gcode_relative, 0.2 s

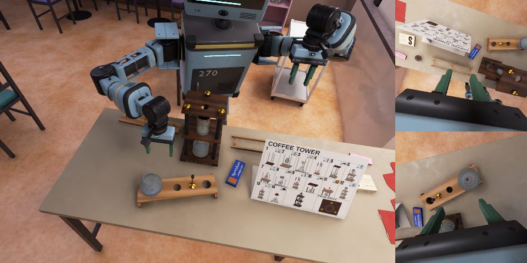R 514 -315 278, 8 -2 -100, -28 -96 0, 80. L 448 199 530, 14 -4 -99, -26 -96 0, 42. Base. Camera 1057 -285 993, -66 14 -74, 15 99 5

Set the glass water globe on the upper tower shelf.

T1 G91 G1 X11.9 Y-21.8 Z-31.3 A-0.3 B-1.2 C7.2 S80.0
